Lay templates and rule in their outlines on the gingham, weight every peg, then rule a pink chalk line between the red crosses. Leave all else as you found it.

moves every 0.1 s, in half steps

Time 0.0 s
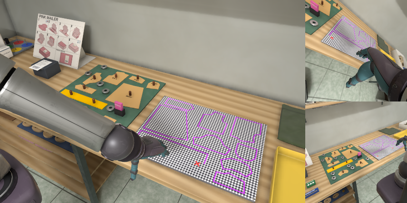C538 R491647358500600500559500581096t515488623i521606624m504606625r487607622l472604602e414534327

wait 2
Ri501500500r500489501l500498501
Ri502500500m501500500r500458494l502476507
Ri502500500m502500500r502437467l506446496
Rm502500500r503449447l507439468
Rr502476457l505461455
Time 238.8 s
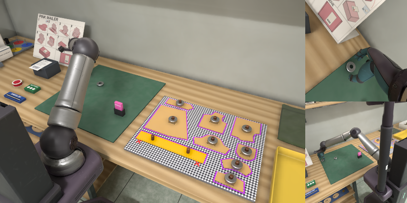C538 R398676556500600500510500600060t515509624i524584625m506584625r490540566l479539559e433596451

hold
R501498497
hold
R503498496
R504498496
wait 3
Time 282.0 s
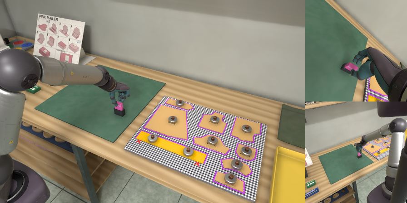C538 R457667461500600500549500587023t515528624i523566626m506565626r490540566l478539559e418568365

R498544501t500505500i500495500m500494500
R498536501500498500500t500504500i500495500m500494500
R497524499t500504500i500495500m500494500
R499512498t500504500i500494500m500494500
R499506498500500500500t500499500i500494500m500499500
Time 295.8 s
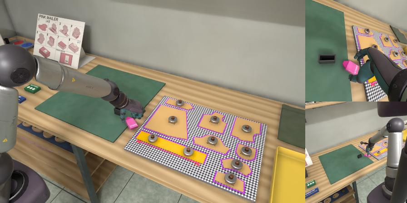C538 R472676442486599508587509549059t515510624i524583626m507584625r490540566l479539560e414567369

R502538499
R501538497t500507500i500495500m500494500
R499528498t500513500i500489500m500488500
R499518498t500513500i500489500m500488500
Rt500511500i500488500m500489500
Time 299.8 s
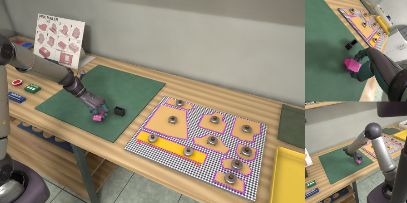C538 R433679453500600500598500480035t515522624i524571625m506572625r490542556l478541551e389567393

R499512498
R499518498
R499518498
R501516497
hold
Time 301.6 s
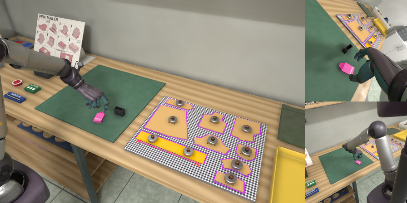C538 R433667453500600500598500480056t514511624i524582625m507582625r490540564l478540557e387564386

Rr500500502
R501490497
Rl500500501
hold
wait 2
Rt501498501i499503501m499496499
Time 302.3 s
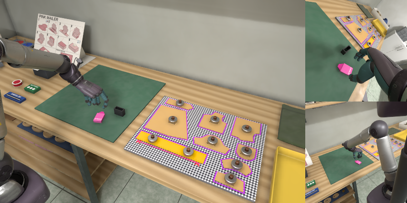C538 R433664453500600500598500480056t514511624i524582625m507582625r490540566l478540559e387563384

Rt501491501i497511501m498482490
Rt500483500i494516500m499468472l501499501
Rt500481498i494517498m500468460
Rt500486498i494512497m503481462
hold
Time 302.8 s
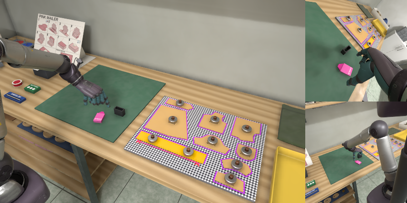C538 R433664453500600500598500480068t515491623i517603625m506545584r490540566l479539560e387563384

Rm500499491
Ri500501500m500500497
hold
Rt500516501i500481502
R501498497500498500500i500482502
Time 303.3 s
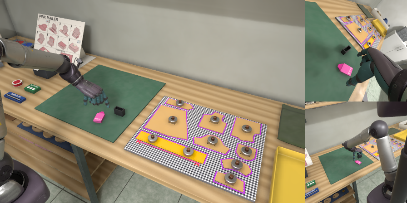C538 R433664453500600500598500480058t515496625i515595626m506543574r490540566l479539560e387563384

R501496497500492500500t500514501i500486501
R501496497500484500500t500505500
R500496496502476499500t500503500i500501500
R500496496502466499500t500507500i500495500m500500499l500500499
R500496496503460501500t500504500i500497500m499500500l500501500
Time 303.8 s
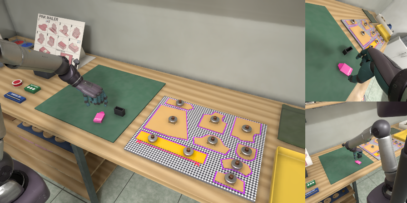C538 R433663453500600500600500495041t515508625i515585626m506543574r490540566l479539559e386562382

R500498496503456501500t500507500i500494500m500500499l500500499
R500498496502454499500t500499500i500501500m500500501l500500501
R500498496502454499500t500507500i500493500m500500499r500500499l500500499
R500498496500454500500t500498500i500501500m500500501r500500501l500500501
R500498496500454500500
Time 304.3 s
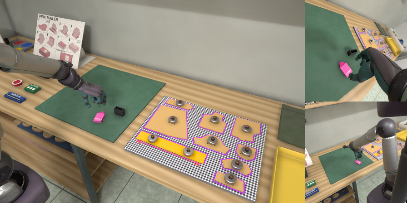C538 R433663453500600501597500525035t515512625i515581626m506543574r490540566l479539560e386560375

R500498496500454500500r500500501
R500498496500454500500
R500500496500454500500l500500499
R500498496499454498500
R500498496499454498500
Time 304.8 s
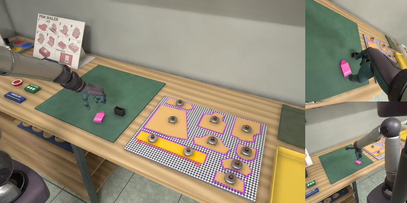C538 R433663452500600500584500554039t515509625i515584626m506543575r490540566l478539559e386558369

R500498496499456498500
R500498496499454498500
R500500496498454496500
R500498496498454496500
R500498496497454495500
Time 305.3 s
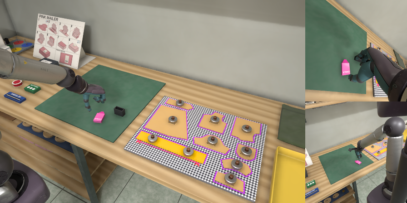C538 R433663452502600499563500577040t515509625i515584626m506543575r490540566l478539559e387558366

R500498496497454495500
R498498496497454495500
R498500496496454493500
R498500496496454493500
R498498496497454490500
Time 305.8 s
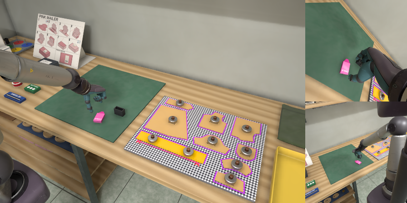C538 R432663451507600497537500593040t515509625i515584626m506543575r490540566l478539559e393558362

R498498496497454490500
R498498496499454489500
R498498496499452489500
R500498496498452487500e563518464
R500498496500454487500
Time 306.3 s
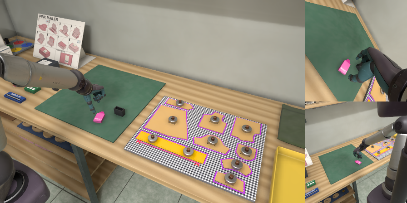C538 R432663451515599499505500600040t515509625i515584626m506543575r490540566l478539559e402560356

R499498494502454486500
R497498495502454486500
R496498493502454486500
R497500495504454485500
R497500495505454484500
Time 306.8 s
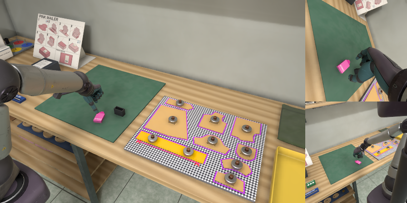C538 R432663451524597507474500597040t515509625i515584626m506543575r490540566l478539559e414565349

R497500495507454483500
R496500493507454483500
R498498492509454482500
R498498492510454484500
R498498492512454483500
